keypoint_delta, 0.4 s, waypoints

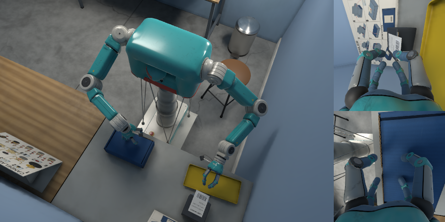R -155 1340 494, 28 96 2, -90 27 -34, 69, tips 0 -42 124, 42 0 123, 0 41 123, -42 0 123. L 239 1312 220, -48 31 -82, -50 67 55, 26, tips 0 19 123, 20 0 123, 0 -19 123, -20 0 123. Base. Camera 1435, 2 90 44, 100 -2 0

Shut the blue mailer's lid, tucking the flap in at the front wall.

R491475493493502497508498503t500505500i495500500m500496500r505500500 L497521494t500500500i500500500m500500500r501500500 B500500500
